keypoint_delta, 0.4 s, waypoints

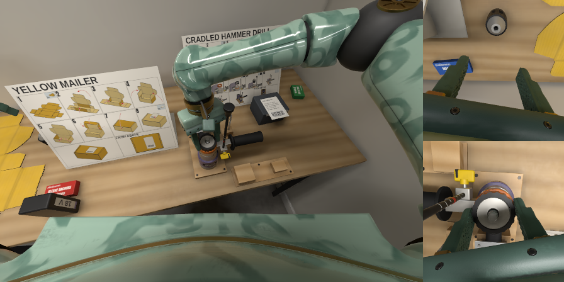R -12 393 233, 11 97 -20, -88 0 -48, 55. L -658 363 324, 2 97 24, -100 1 4, 67. Base. Camera 553, 0 86 51, 100 0 0

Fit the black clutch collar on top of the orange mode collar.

R500500500512501508487500493 L499500500502500501502500499 B500500500
